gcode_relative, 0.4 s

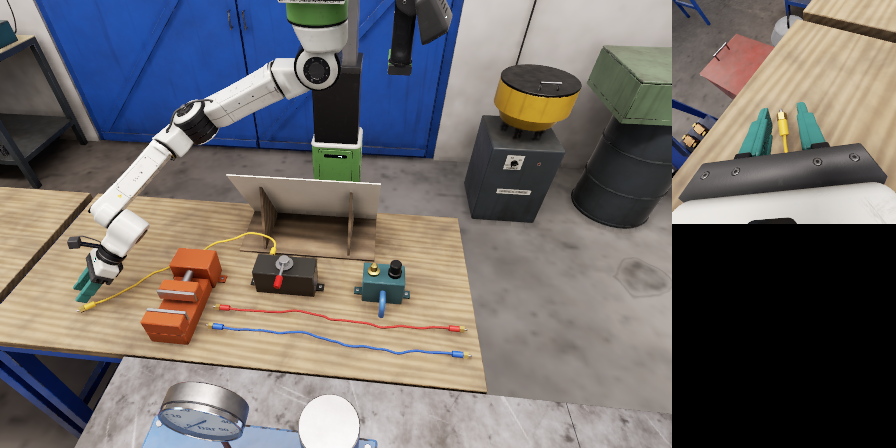R 750 -592 59, 48 -60 -64, -78 -63 0, 36. Base. Camera 1309 154 900, -73 -9 -68, -11 99 -1

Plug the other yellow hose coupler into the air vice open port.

G91 G1 X4.6 Y2.7 Z-11.8 A0.0 B0.0 C0.7 S35.7
